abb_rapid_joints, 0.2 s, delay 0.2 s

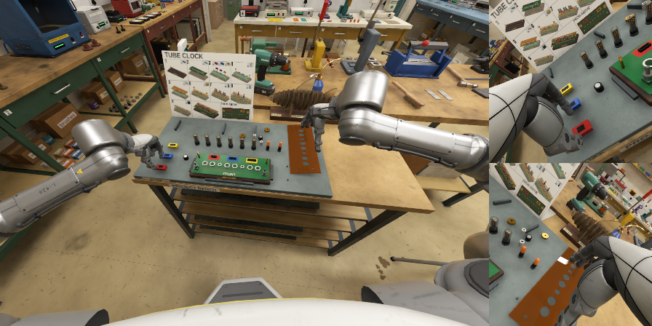R joints 45 69 -42 138 49 -87 73, 564 -260 163, 0 1 -100, 100 -1 0, 104, tips 9 -10 133, 25 112 135, 6 113 136, -12 113 131. L joints 27 63 -34 131 40 -75 50, 571 285 69, 0 0 -100, -98 19 0, 21, tips 14 -25 134, 17 -77 136, 6 -47 81, -11 -44 71. Torso joints 720. Base. Head -4 50. Camera 131 -5 554, 64 -5 -77, -7 -100 0
T_ROB_R: MoveAbsJ [45.2,69.3,-42.1,137.9,48.8,-87.3,72.8], vmax, fine, tool0;
T_ROB_R: g_MoveTo 103.7;
T_ROB_R: Set_thumb [8.8,-9.7,132.9];
T_ROB_R: Set_index [25.2,112.3,134.9];
T_ROB_R: Set_middle [6.5,112.8,135.5];
T_ROB_R: Set_ring [-11.5,113.4,131.2];
T_ROB_L: MoveAbsJ [26.6,62.9,-34.5,130.8,40.2,-74.9,50.4], vmax, fine, tool0;
T_ROB_L: g_MoveTo 21.3;
T_ROB_L: Set_thumb [14.3,-24.5,134.0];
T_ROB_L: Set_index [16.5,-77.2,135.5];
T_ROB_L: Set_middle [6.4,-46.8,80.6];
T_ROB_L: Set_ring [-10.8,-43.6,71.2];
Set_torso [719.6];
Set_base [0.0,0.0,0.0];
Set_head [-4.1,49.8];

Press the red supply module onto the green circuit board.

T_ROB_R: MoveAbsJ [44.1,70.4,-41.7,137.3,48.8,-85.8,71.3], vmax, fine, tool0;
T_ROB_R: g_MoveTo 103.1;
T_ROB_R: Set_thumb [9.2,-10.0,133.7];
T_ROB_R: Set_index [25.1,111.9,134.6];
T_ROB_R: Set_middle [6.4,112.9,135.5];
T_ROB_L: MoveAbsJ [26.9,62.8,-34.6,130.7,40.1,-75.2,50.4], vmax, fine, tool0;
T_ROB_L: g_MoveTo 15.1;
T_ROB_L: Set_thumb [14.5,-27.0,133.5];
T_ROB_L: Set_index [16.6,-72.1,135.1];
T_ROB_L: Set_middle [6.4,-46.8,79.6];
T_ROB_L: Set_ring [-10.8,-43.6,71.1];
Set_base [0.0,-0.1,0.0];
